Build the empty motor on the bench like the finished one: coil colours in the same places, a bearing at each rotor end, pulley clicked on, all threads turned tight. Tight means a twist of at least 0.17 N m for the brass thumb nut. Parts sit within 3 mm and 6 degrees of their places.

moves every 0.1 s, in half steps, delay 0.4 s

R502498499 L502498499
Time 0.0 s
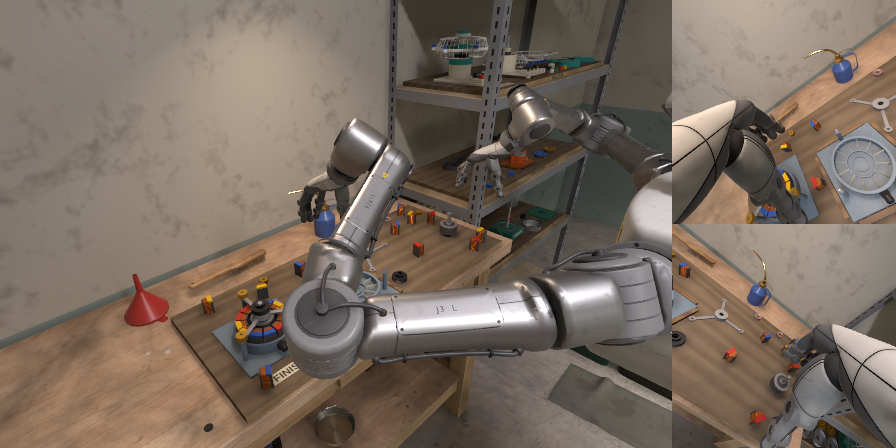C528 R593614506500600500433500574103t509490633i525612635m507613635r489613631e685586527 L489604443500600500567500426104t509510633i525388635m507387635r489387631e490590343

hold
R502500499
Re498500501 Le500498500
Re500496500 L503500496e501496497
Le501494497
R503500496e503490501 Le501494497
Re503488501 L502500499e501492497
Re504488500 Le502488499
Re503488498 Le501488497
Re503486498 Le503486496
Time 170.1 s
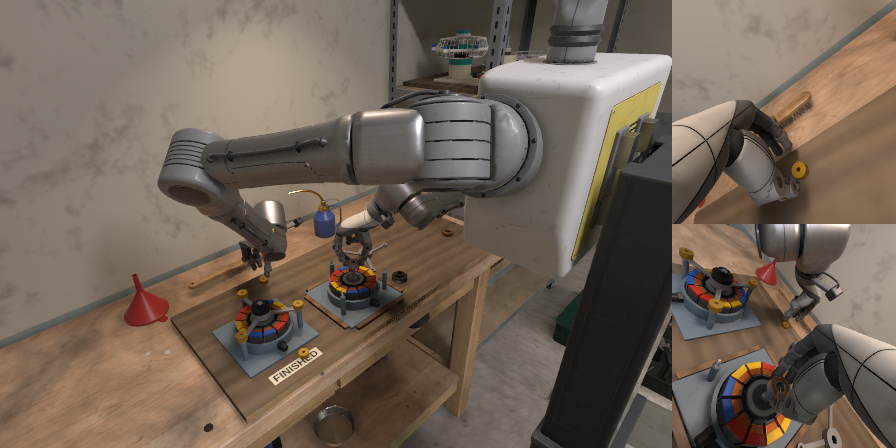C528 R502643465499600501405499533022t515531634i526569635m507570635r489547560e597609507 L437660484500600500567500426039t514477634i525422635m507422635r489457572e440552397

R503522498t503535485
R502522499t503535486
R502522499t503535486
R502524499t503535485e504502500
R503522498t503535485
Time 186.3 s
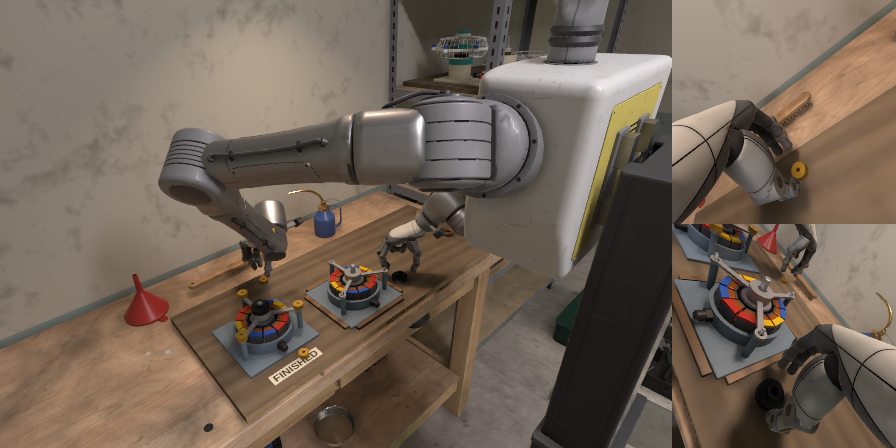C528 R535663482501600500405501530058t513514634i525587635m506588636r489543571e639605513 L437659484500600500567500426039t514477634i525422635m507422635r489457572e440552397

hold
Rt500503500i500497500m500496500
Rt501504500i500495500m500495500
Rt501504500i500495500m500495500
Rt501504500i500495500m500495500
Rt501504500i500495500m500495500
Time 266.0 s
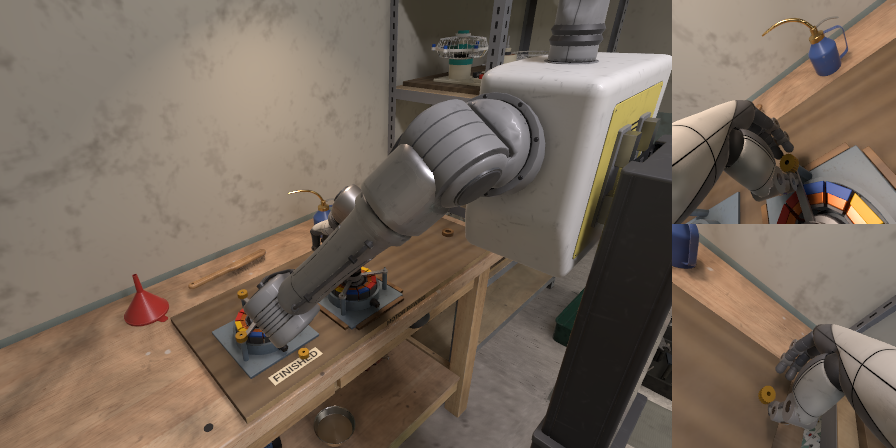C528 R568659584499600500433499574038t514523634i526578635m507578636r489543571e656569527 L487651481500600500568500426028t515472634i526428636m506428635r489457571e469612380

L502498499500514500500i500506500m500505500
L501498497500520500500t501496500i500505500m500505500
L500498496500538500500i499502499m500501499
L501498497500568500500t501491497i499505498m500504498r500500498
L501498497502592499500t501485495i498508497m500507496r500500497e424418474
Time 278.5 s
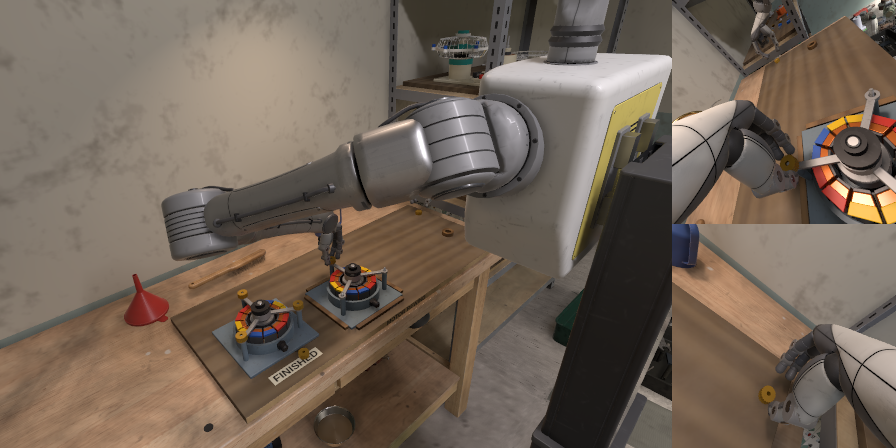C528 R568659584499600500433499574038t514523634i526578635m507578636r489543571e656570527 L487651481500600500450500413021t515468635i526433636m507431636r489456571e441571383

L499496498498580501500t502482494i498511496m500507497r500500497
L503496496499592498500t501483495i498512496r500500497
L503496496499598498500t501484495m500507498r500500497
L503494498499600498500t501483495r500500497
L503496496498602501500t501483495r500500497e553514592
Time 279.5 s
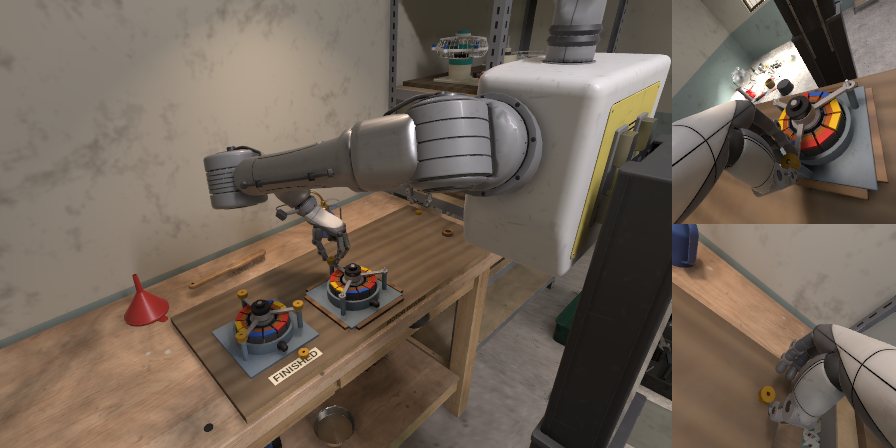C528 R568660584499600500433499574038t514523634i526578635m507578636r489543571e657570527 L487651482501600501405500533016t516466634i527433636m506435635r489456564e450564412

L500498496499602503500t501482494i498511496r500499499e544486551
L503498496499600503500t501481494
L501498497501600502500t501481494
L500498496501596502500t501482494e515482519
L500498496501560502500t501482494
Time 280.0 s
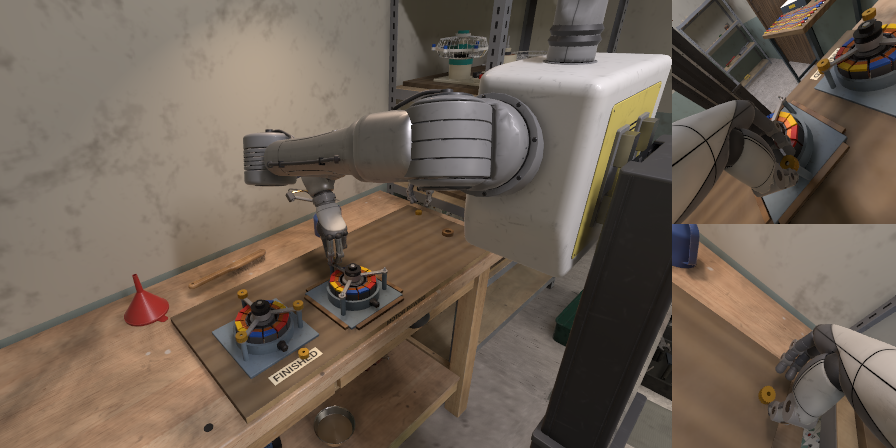C528 R568659584499600500433499574038t514523634i526578635m507578636r489543571e657570527 L487651481501600500470500595017t516467635i526435636m506434635r489454561e463561430

L498498497501524502500t501482494i498513496m500503499
Lt501482494
Lt501482494
L498498497501498502500t500486496i499509497m500503499
L498498497501490502500t500495499i500503499m500501500
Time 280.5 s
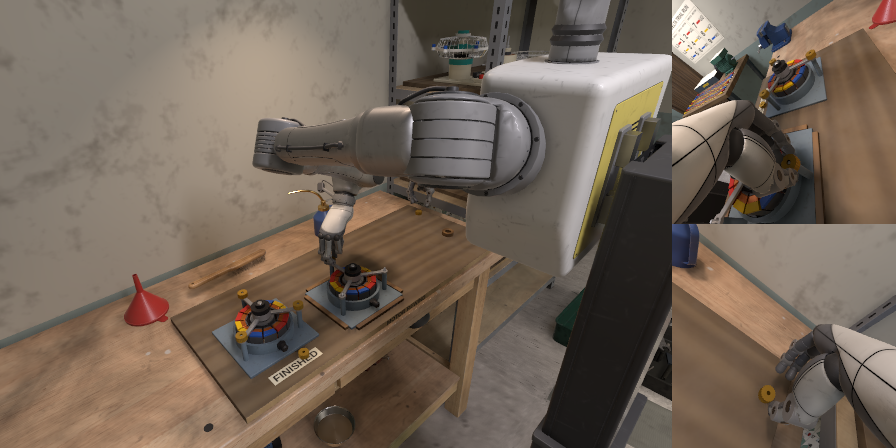C528 R569659584499600500433499574038t514523634i526578635m507578636r489543571e657570527 L487651481501600500540500592016t516466634i526433636m506435634r489454560e467557436

L498498497500476500500t500501500i500499500m500499500
L498500497502442499500
L499500498502412499500i499499500e495520491
L500500496500396500500t500500499i500499500m500499500
L501498497500394500500t500502500i500497500m500497500
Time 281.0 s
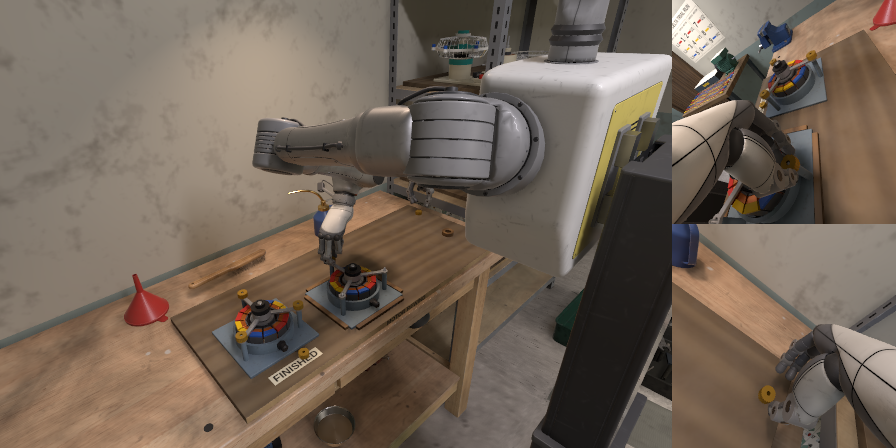C528 R568659584499600500433499574038t514523634i526578635m507578636r489543571e656570527 L487651481500600500537500593018t516467635i526433636m506434635r489454560e467557436

L500498496502394499500t499504500i500494500m500494500r500501503e467512461
L500498496501392497500i500496500r500502506
L500496496501392497500t500501500r500503507e452506438
L500498496501392497500r500501506
L500498496502392499500m501500500r500500505e446500420
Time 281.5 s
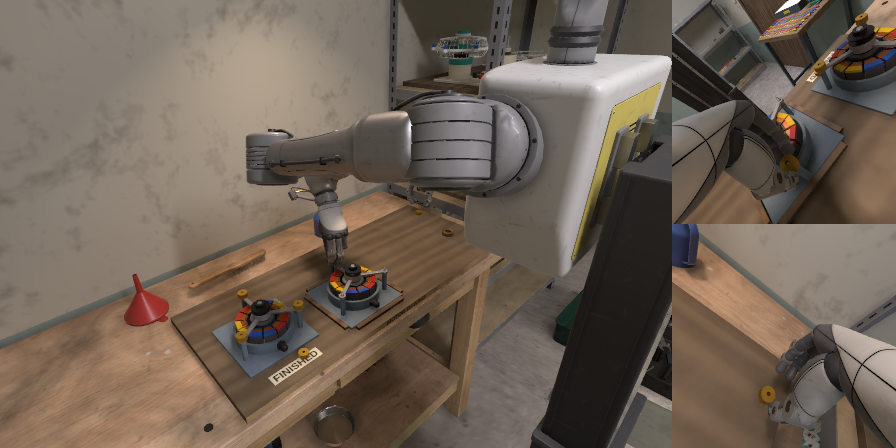C528 R568659584499600500433499574038t514523634i526578635m507578636r489543571e657570527 L487651481499600500456500590023t515470634i526430636m506431635r489454560e463562431

L499498498502392499500
L500498496502392499500r500500502e454484421
L500498496503396498500i500500499
L501498497503414498500e473456460
L501496497503430498500
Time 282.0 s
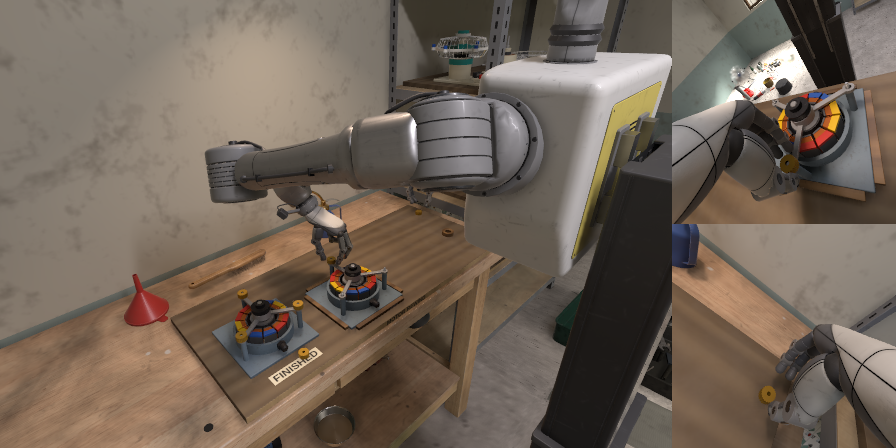C528 R568659584499600500433499574038t514523634i526578635m507578636r489543571e657570527 L487651481499600499401499513029t515472634i526427636m507427635r489456570e450562414

L501496497503440498500e489470483
L507498496503442496500e489532451
L509498495501436497500e496604415
L503498494502430499500e511636405
L499498494504422500500
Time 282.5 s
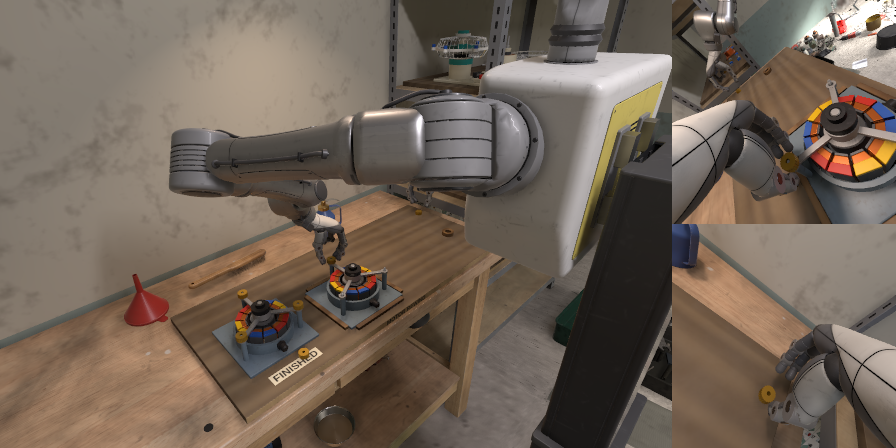C528 R568659584499600500433499574038t514523634i526578635m507578636r489543571e657569527 L486651481499600499421499438029t515472634i526427635m507427635r489456571e441552400

L500500496504410503500
L502500499503414501500
L503502501504448500500
L502504499503482501500
hold
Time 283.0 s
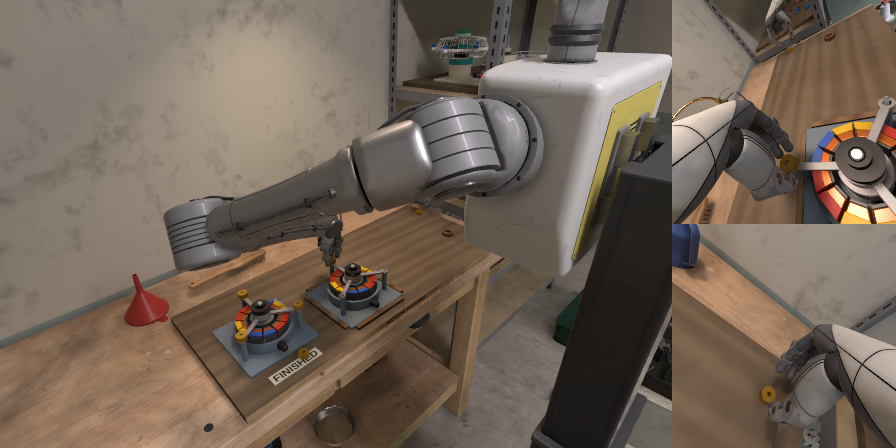C528 R568659584499600500433499574038t514523634i526578635m507578636r489543571e657569527 L487651481501600499473499404029t515472634i526427635m507427635r489456571e442574381

hold
hold
hold
Lt501497500i500501500m500502500
Lt501495500i500504500m500504500
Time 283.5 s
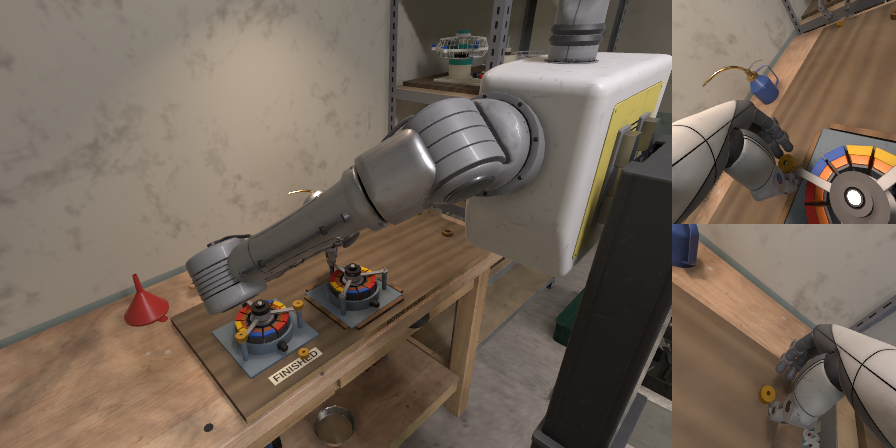C528 R568659584499600500433499574038t514523634i526578635m507578636r489543571e656570527 L487652481501600500505500400029t515472634i526427635m507427635r489456571e450590376

Lt501495500m500504500
Lt501496500i500504500m500504500
Lt500501500i500504500m500504500
Li500504500m499500500
Li500504500m500499500
Lt501488497i499504499m500505498r500500499
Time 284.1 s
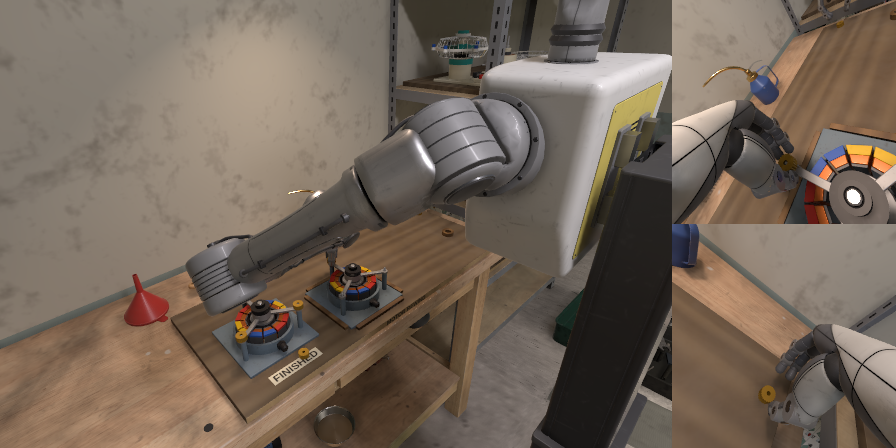C528 R568659584499600500433499574038t514523634i526578635m507578636r489543571e656570527 L487652481500600500505500400022t515468634i526430635m507430635r489456571e450591376

Lt503475492i498509496m500512495r500500497
Lt502479494i498508497m499510497
R498504497 L501498497500506500500t502480494i499509497m499509497r500500497
R498522497499500498500 L502498499500520500500t502476491i498511496m499511495r500500497
R498536497 L502498499500538500500t502475491i498512496m500512495r500500497e474452515
R498536497 L501498497500558500500t502473489i498512495m500513494r500500497
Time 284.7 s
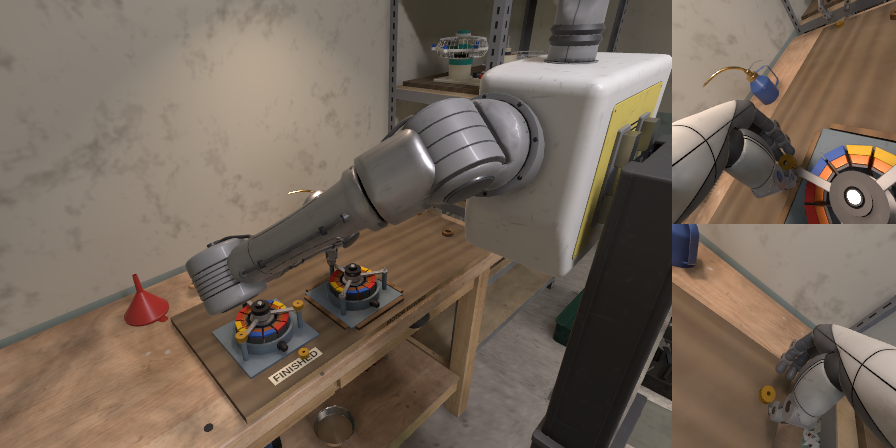C528 R568659584499600500433499574038t514523634i526578635m507578636r489543571e656570527 L487652481500600500505500400017t516467634i525434635m507433635r489456570e450591376

R499528498 L501498497500570500500t503469487i498513495m500514493r500499497
R499514498 L499498498502576499500t503466485i498513495m500517492r500499497e463372569
L497498499501574497500t503465484i498513495m500519491r500499497
L494496501499566498500t503465484i498510496e495362606
L493496504500550500500t503466484i498508497r500499499
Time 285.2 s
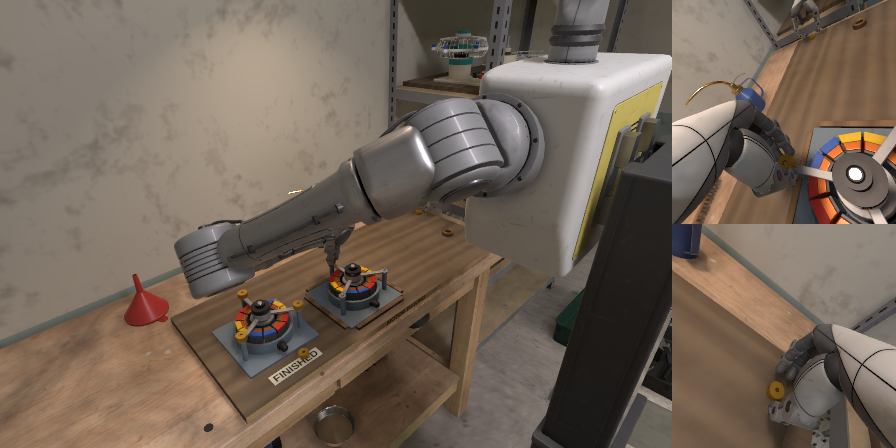C528 R568666583500600500433500574038t514523634i526578635m507578636r489543571e654574527 L488652481500600500478500402015t516466634i525436634m506433635r489456565e445582378

L496494505501526502500t503467485m498521490r499498499
Lt504466484i498510496m498519491
L495496507500502500500t504467484
Lt504467485m497519491
Lt504468485m497520491
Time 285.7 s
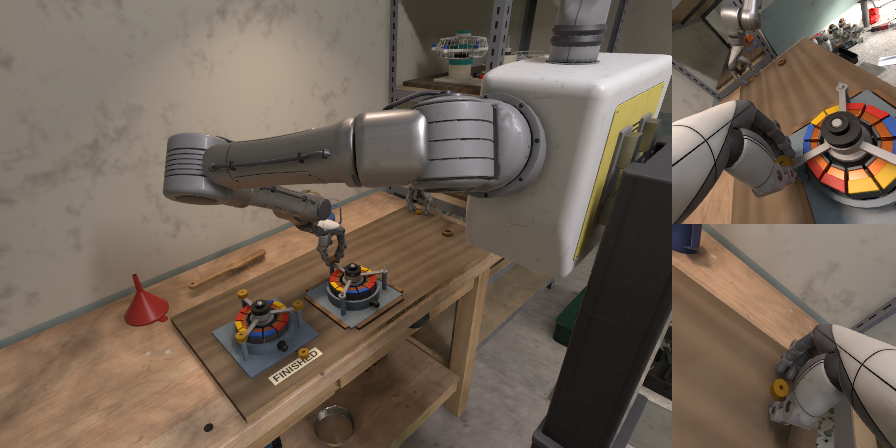C528 R568668583500600500433500574038t514523634i526578635m507578636r489543571e653576526 L488652480501600500427500432012t516464633i525440633m508431635r489455561e440552398

Lt504468485
Lt503468485
Lt503468485
R498500501 Lt503468485
R499500503 Lt503468485
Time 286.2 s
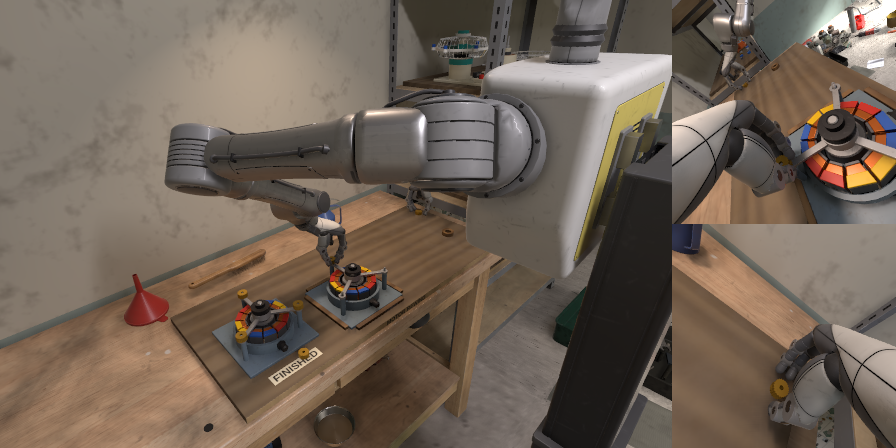C528 R568668583500600500433500574038t514523634i526578635m507578636r489543571e653576526 L488652479501600500425500434011t517462633i525441633m508430635r488453560e441550399

Lt503468485
Lt503468485
Lt503468485
Rt500501500m500499500 Lt502472488i499507497m498517493
Rt501504500i500496500m500495500 Lt501488496i499503499m499508497
Rt501505500 Lt500501500i500499500m501500500
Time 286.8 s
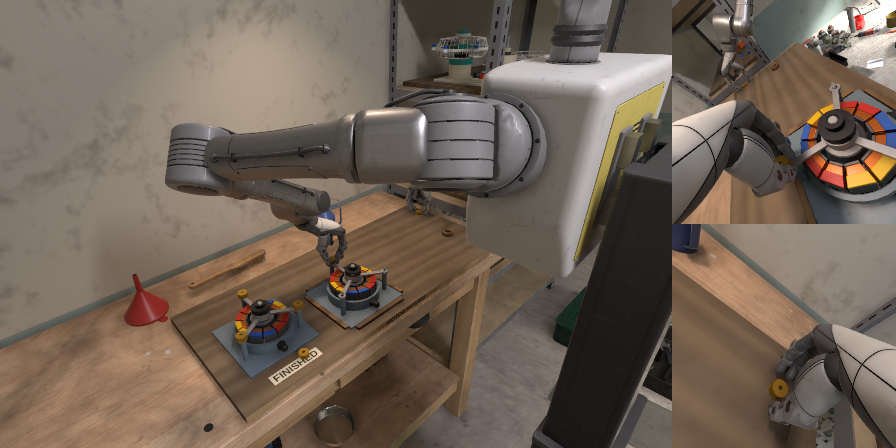C528 R568668584500600500433500574038t514523634i526578635m507578636r489543571e653576526 L488652479501600499425500434011t516463633i525441633m507430636r488453560e441550399

Ri500496500m500495500 Lm501500500
Rt501503500i500496500m500495499 Li500499500m500499500
Rt500503500i500496500m500495499 Lt500499500
Rt500503500i500496500m500495500 L497496504t500500499i499498500m500498500
Rt501503500i500496500m500496500 Lt499504499i500493500m500495499r500501502
Rt501504500i500496500m500496500 Lt499509500i500486501m500492500r501503506
Rt500499500i500496500m500501500 Lt498510500i500484501r501503507
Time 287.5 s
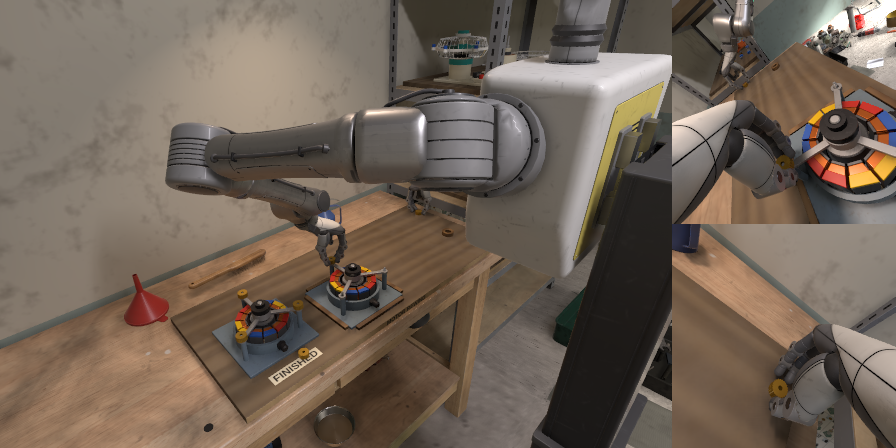C528 R568668584500600500433500574026t515529634i526572635m507570635r489543571e653576526 L488652480501600499424500434017t516467634i525439633m507429636r488453560e441550399

Ri500496500m500501500 Lt499506501i500490502m499497500r500502507
Rt500503500i499499500m500498500 Li500498501m499500500r500501505
Rt501510498i499497499m500495499r500500498
Rt501510498r500500497 Lt500499500m500501500r500500502
R500496496t501510498i499496499m500495498r500500497
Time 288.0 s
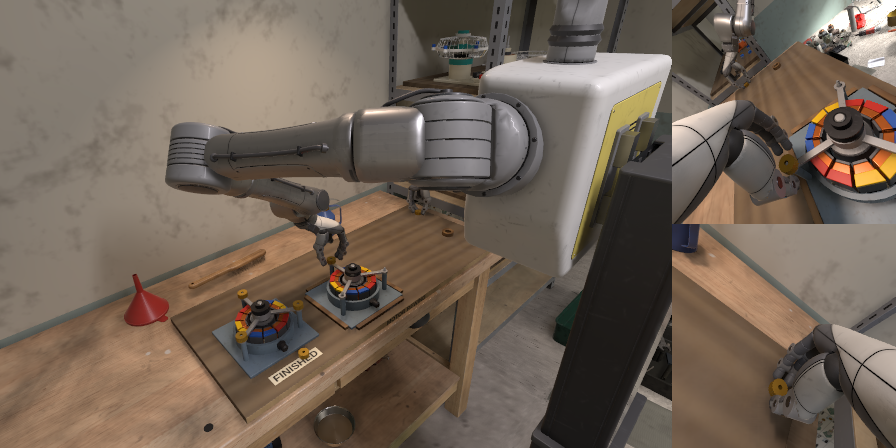C528 R568668584500600500433500574020t515530634i526566635m507567635r489543571e653576526 L487652481500600500424500434039t514477633i525422635m507421636r489456567e441550400

R497486486500492500500t501510497i499495498r500500497 L501488497
R492470473500484500500t501511497m500494497r500500497 L500476496
R480460447500470500500t500511497r500500497 L499464482
R469458419500456500500t500512497i499494498r500500497 L494458464
R464460401500450500500t500513496m499494497r500501497 L491462446
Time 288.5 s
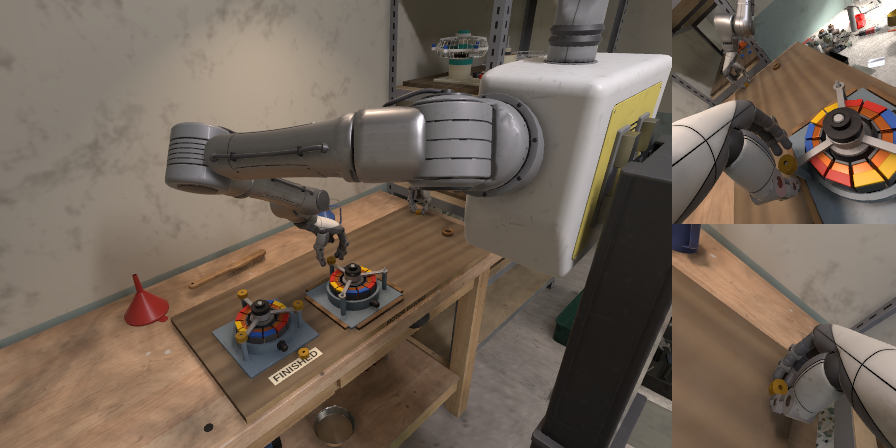C528 R568668584500600500433500574018t515532634i526566635m507566636r489544568e653576526 L487651481500600500424500434039t514477634i525422635m507422636r489457571e441550399

R462464395500450500500t501514496i499493498m499493497r500501497 L486474434
R462470395498448501500t501516496m500492497e482452521 L485486428e487478443
R461472396497448499500t500516496m500492497r500501498 L484492426e488480445
R462472398497448499500t500515496 L485494428
R462474398498448501500t500515495r500501499 L485498428500498500500
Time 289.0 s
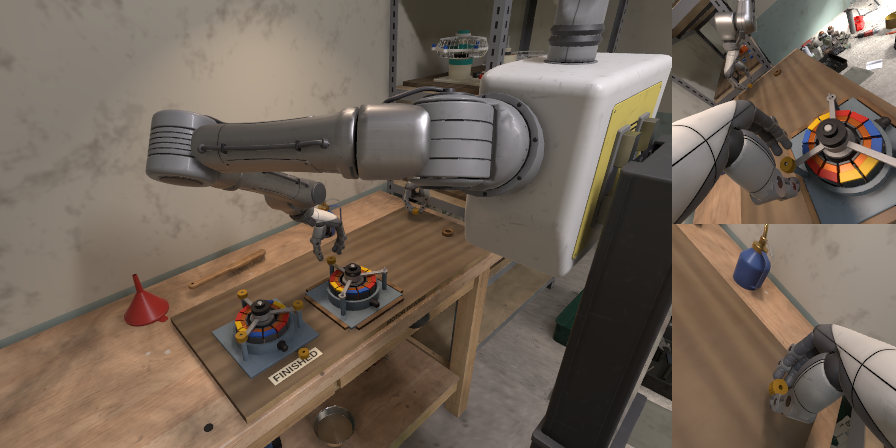C528 R561658566500600501412500547017t516532634i526566635m506565635r489544563e657566528 L486642473500600500425500434039t514477634i525422635m507422636r489457571e438544392

R462476398498448501500t500515495r500501499 L486502425
R460476394497448499500t500515495 L486504425
R460476394499448498500t500515495 L487506427
R460478394499448498500t500515496 L487510427
R460480394497448499500t500515496 L486512430
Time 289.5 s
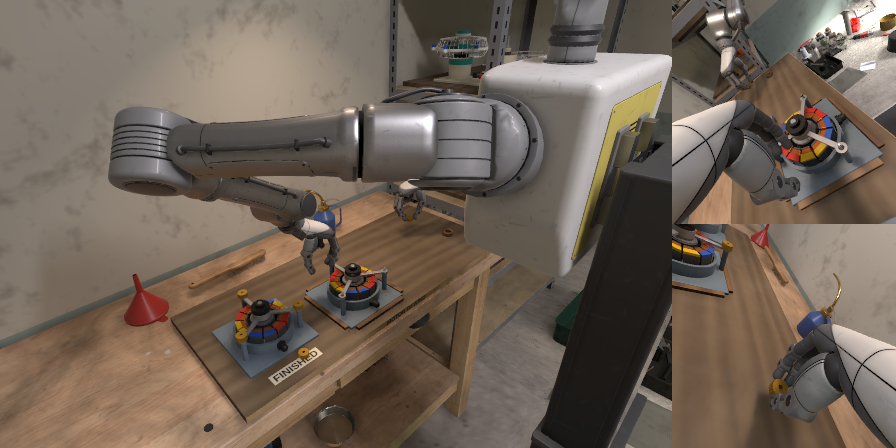C528 R551652539500600501400500501016t516533634i526566635m507565635r489546561e651555533 L481641455500600501425500434039t514477634i525422635m507422636r489457571e434539375

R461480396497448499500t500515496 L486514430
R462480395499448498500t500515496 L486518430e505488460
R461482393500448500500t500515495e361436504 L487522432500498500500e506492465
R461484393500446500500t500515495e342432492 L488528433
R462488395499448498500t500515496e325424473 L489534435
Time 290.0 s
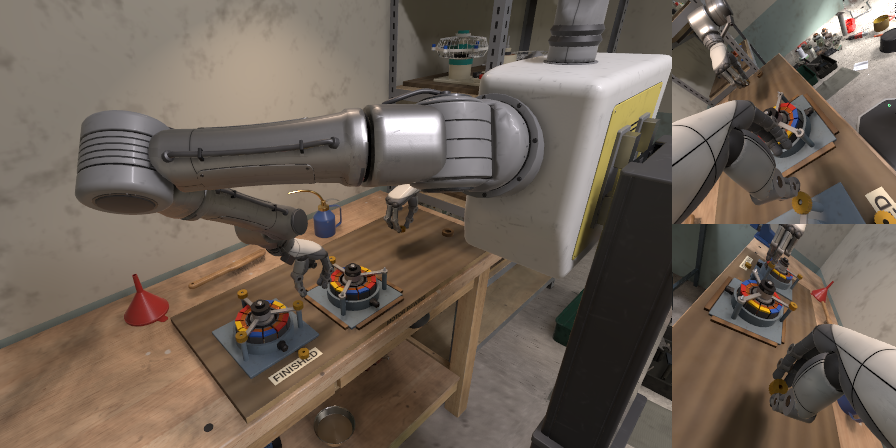C528 R540646512500600500411500455016t516533634i526566635m507565635r489546560e633545539 L477643436500600501425501434039t514477634i525422635m507422636r489457571e434537358

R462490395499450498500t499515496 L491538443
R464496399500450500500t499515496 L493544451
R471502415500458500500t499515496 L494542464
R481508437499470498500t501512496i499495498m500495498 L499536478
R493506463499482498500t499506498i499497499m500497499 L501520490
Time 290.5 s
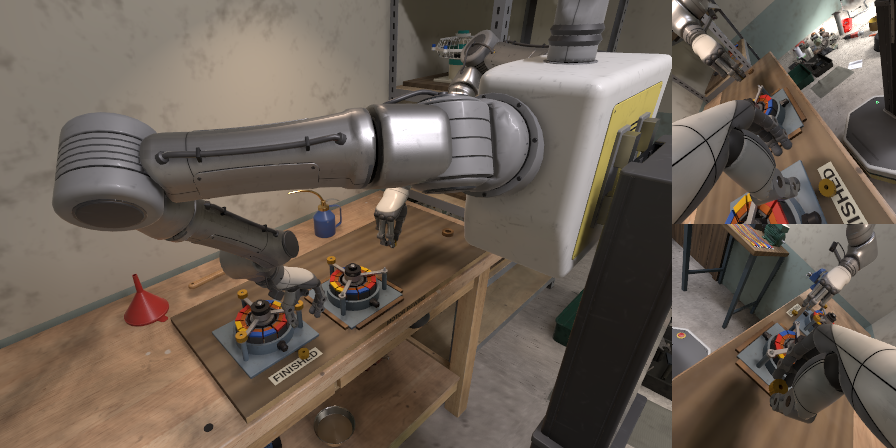C528 R529643485500600500441500419016t516533634i526566635m507565635r489546560e599531539 L473651418500600501426501433039t514477634i525422635m507422636r489457571e436535347

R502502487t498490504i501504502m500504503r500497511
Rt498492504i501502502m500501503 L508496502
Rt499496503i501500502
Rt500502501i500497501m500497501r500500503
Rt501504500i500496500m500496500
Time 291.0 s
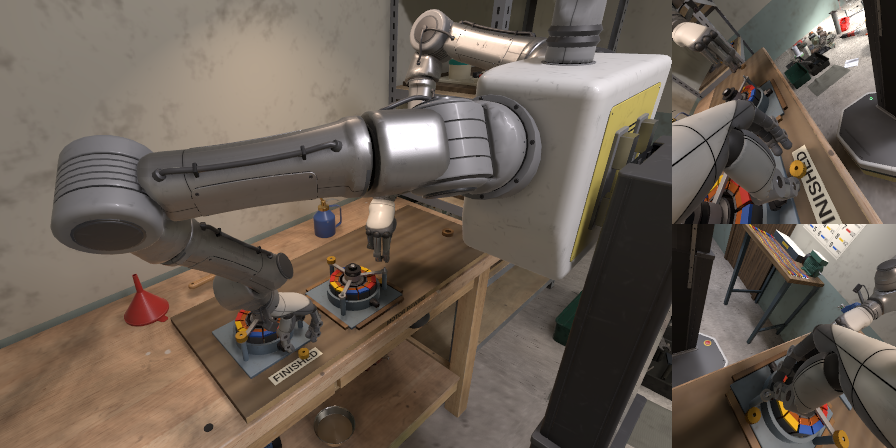C528 R523643469501600500467500405000t518547630i525559633m506557632r489546560e561516521 L470660411501600501426501433039t514477634i525422635m507422636r489457571e436540345

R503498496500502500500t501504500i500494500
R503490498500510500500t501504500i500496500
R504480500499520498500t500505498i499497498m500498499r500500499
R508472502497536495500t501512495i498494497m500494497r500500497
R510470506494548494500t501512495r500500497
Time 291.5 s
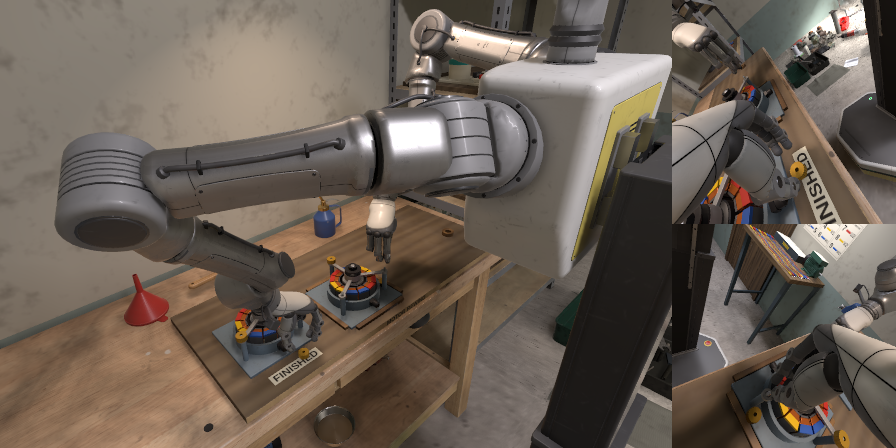C528 R523644469500600500467500406000t517543634i526558636m506556635r489543571e560516520 L471660411500600501426501433039t514477634i525422635m507422636r489457571e436540345

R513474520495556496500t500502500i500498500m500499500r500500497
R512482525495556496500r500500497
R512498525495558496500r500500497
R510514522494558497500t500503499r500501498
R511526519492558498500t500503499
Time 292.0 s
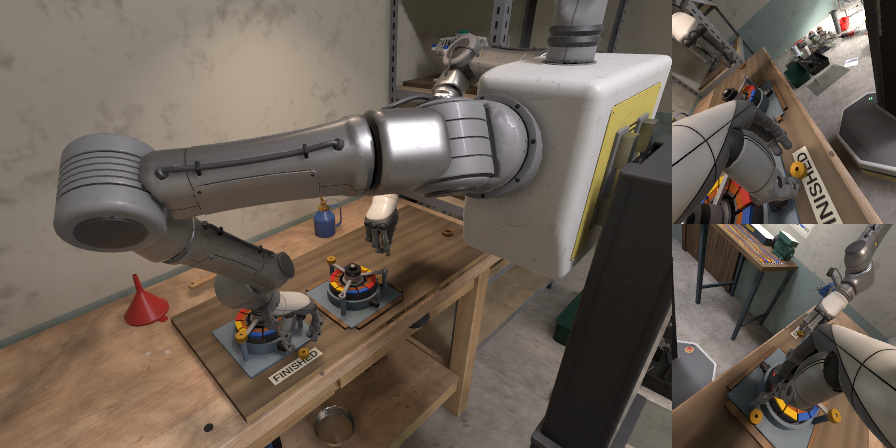C528 R524638470504600497441500419000t518546633i525556635m507553634r489543569e586533536 L471660411500600501426501433039t514477634i525422635m507422636r489457571e436540345

R511530517492556498500t500503499
R510532513492558498500t500503499
R508534510493558499500t500503499
R507534505494556501500t500503499e551592460
R506534503492556502500t500503499e544588455
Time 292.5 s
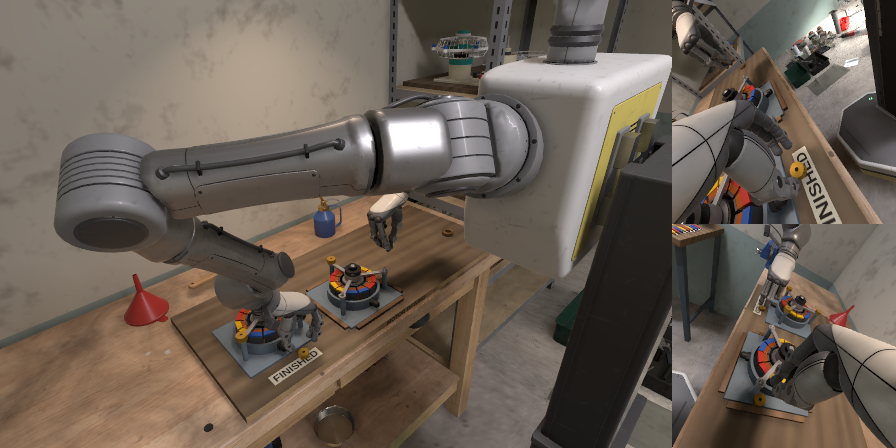C528 R526640476505599488408500461000t518545634i526556636m507554635r489544565e614558539 L471660411500600501426501433039t514477634i525422635m507422636r489457571e436540344

R505536502492558502500t500503499e540590448
R505536502492558502500t500503499
R506534499493556504500t500503499
R505534497494552506500t500503499
R504528495496544505500t500503499
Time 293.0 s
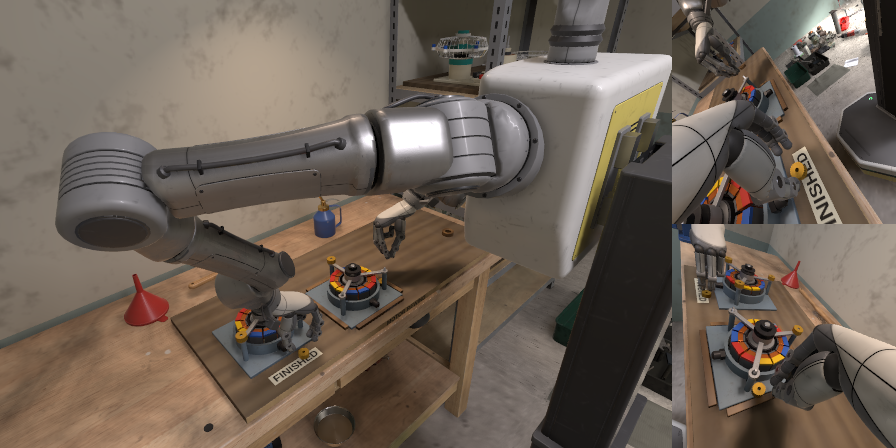C528 R527649479498598480401501513000t518545634i526556636m507554635r489544565e630583529 L471660411500600501426501433039t514477634i525422635m507422636r489457571e436540345

R502520495497534504500t500503499
R499512494499518503500t500503499
Rt500503499
R501500497500500500500t500503499
Rt500503499
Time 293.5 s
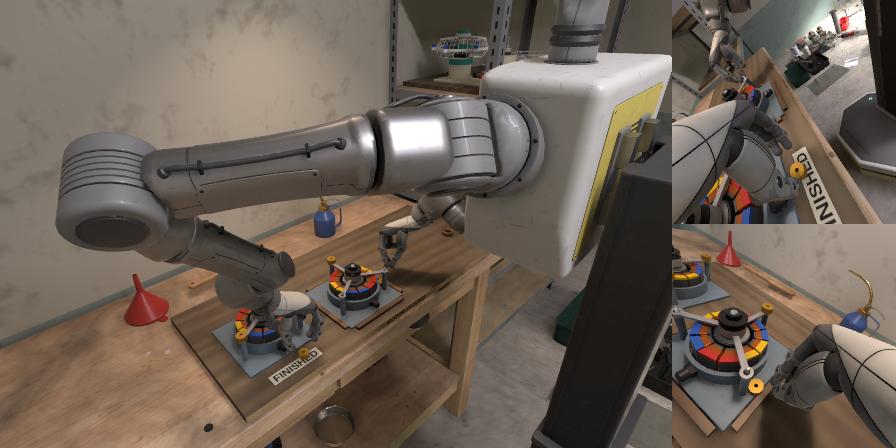C528 R528657480485596478417500556000t518545634i526556636m507554635r489544565e638604513 L471660411500600501426501433039t514477634i525422635m507422636r489457571e436540345

Rt500503499 L504498500
Rt500503499e504516482
Rt500503499e515540453
Rt500503499e519552432
Rt500503499e516554422
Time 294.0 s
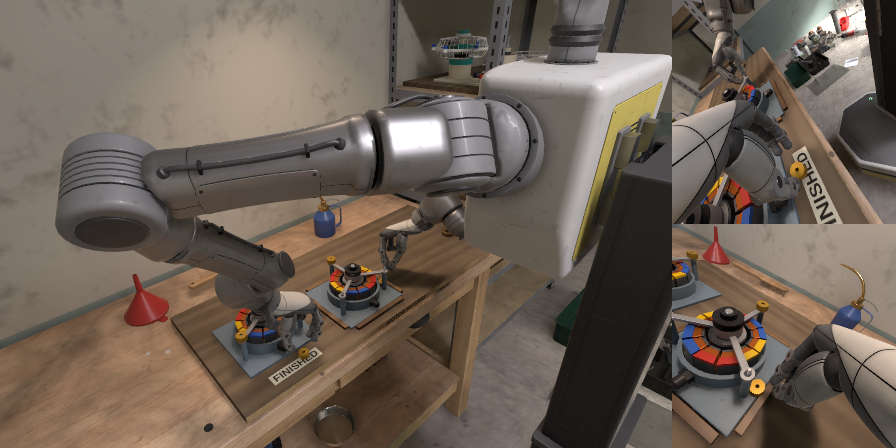C528 R528658479483596478420500561000t518545634i526556636m507554635r489544565e639608510 L471660411500600501426501433039t514477634i525422635m507422636r489457571e436540345

Rt500503499e511552421
Rt500503499e505534447
Rt500503499
Rt500503499
Rt500503499
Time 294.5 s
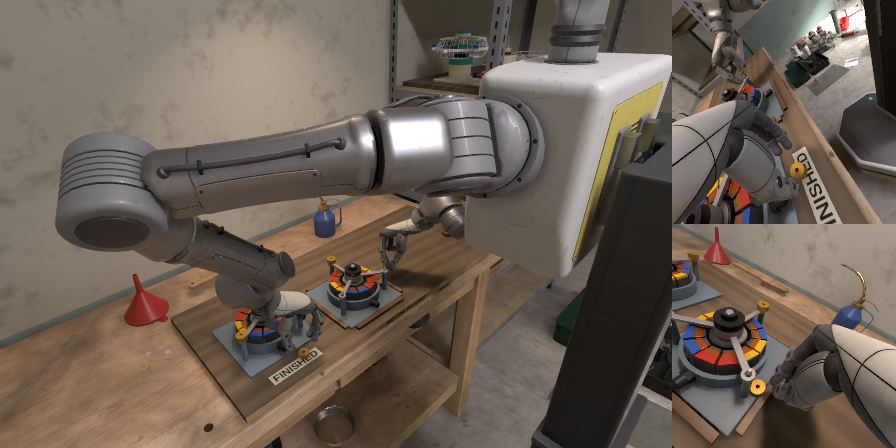C528 R528658479484596478420500560000t518545634i526556636m507554635r489544565e642617497 L471660411500600501426501433039t514477634i525422635m507422636r489457571e436540345

Rt500503499
Rt500503499
Rt499497501i501506502m499496497
Rt496480504i500523504m498489483r500500501
Rt494468503i495541502m499487464r500500503
Rt492454498i493541498m500496454r500499505
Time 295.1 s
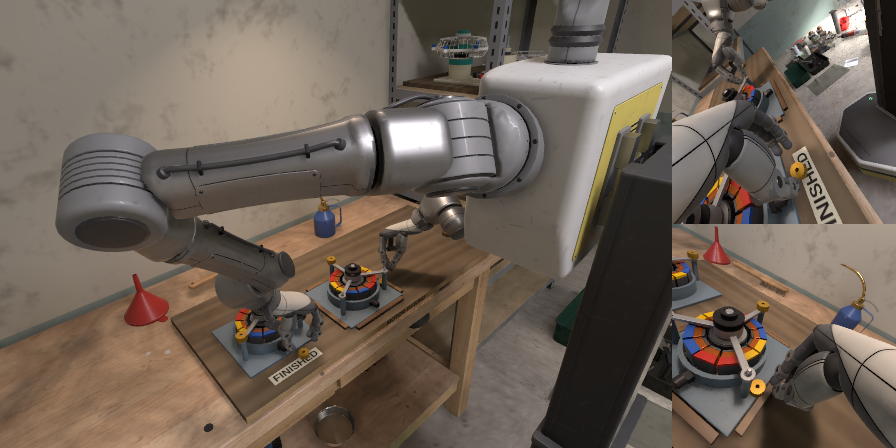C528 R528658479483596478420500560000t518545634i526556636m507554635r489544565e643622490 L471660411500600501426501433039t514477634i525422635m507422636r489457571e436540345

Rt495464496i492531495r500499505
Rt497477496i494517496m502506484
Rm501503495
hold
Rt500501500i499498500
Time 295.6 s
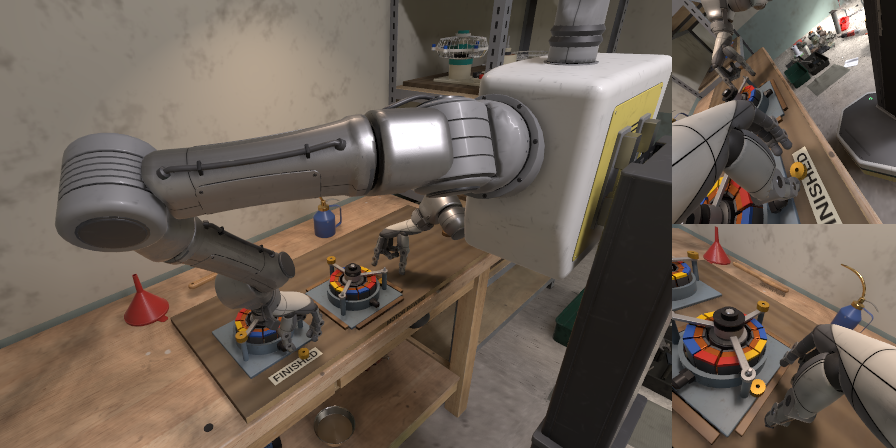C528 R528658479483596478420500560050t511505636i521600638m505542589r489543569e643621490 L471660411500600501426501433039t514477634i525422635m507422636r489457571e436540345

Rt501504501i500495501
Rt501507500i500493500
Rt502509500i500494499
Rt502510500i500495499
Rt502510500i500494499
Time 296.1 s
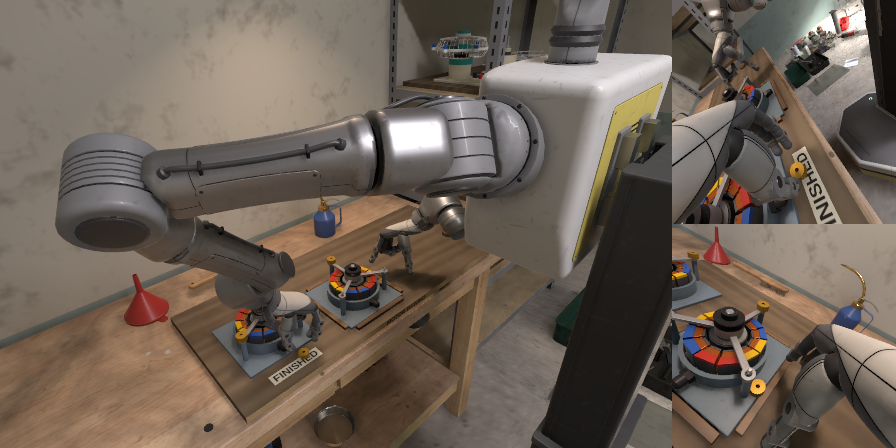C528 R528658479483596478420500560069t509491633i516607636m507547581r489543571e643621490 L471660411500600501426501433039t514477634i525422635m507422636r489457571e436540345

Rt502510500i500492500
Rt502511500i500490500
Rt502511500i500490500
Rt502511501i500490500
Rt502509500i500490500
